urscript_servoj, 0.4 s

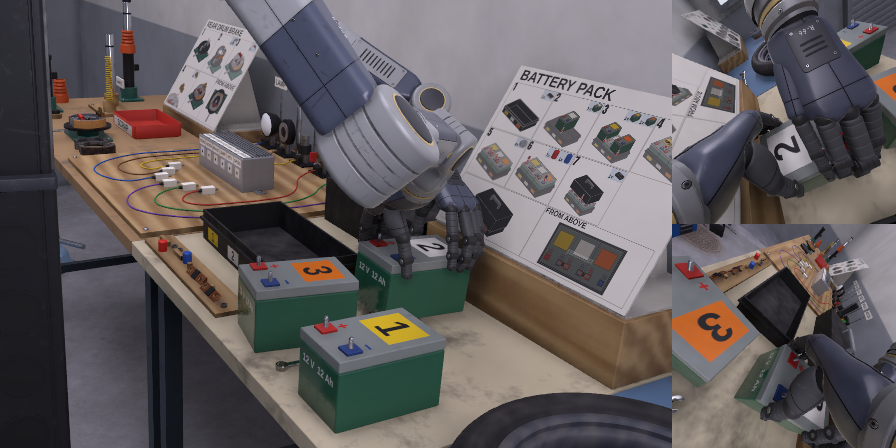R joints 48 44 -100 82 77 -53 -71, 410 -49 98, 12 2 -99, -14 99 0, 94, tips 18 -5 124, 21 104 123, 4 103 125, -13 102 121, -28 104 102. L joints 11 62 -103 46 120 -46 -63, 495 -35 96, -18 -2 -98, -14 99 0, 93, tips 13 4 124, 21 -104 124, 4 -104 125, -13 -104 121, -28 -102 103. Torso joints 733. Base. Camera -117 -1052 534, 38 87 -32, 92 -38 6
servoj([0.8304, 0.7706, -1.7503, 1.4320, 1.3481, -0.9276, -1.2351]) # right
rq_move(6) # right
set_thumb([0.018, -0.005, 0.124]) # right
set_index([0.021, 0.104, 0.123]) # right
set_middle([0.004, 0.103, 0.125]) # right
set_ring([-0.013, 0.102, 0.121]) # right
set_little([-0.028, 0.104, 0.102]) # right
servoj([0.1870, 1.0825, -1.7942, 0.8076, 2.0948, -0.8015, -1.1018]) # left
rq_move(7) # left
set_thumb([0.013, 0.004, 0.124]) # left
set_index([0.021, -0.104, 0.124]) # left
set_middle([0.004, -0.104, 0.125]) # left
set_ring([-0.013, -0.104, 0.121]) # left
set_little([-0.028, -0.102, 0.103]) # left
set_torso([0.733])
set_base([0.000, 0.000, 0.0000])

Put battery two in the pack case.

servoj([0.8565, 0.7741, -1.7757, 1.4829, 1.2938, -0.9082, -1.1918]) # right
rq_move(44) # right
set_thumb([0.017, 0.030, 0.124]) # right
set_index([0.021, 0.088, 0.127]) # right
set_middle([0.004, 0.088, 0.125]) # right
set_ring([-0.013, 0.096, 0.122]) # right
servoj([0.2271, 1.1004, -1.8160, 0.8869, 2.0659, -0.7550, -1.0665]) # left
rq_move(46) # left
set_thumb([0.017, -0.031, 0.124]) # left
set_index([0.020, -0.084, 0.128]) # left
set_middle([0.004, -0.095, 0.126]) # left
set_ring([-0.012, -0.099, 0.123]) # left
set_torso([0.734])
set_base([0.000, 0.000, -0.0002])
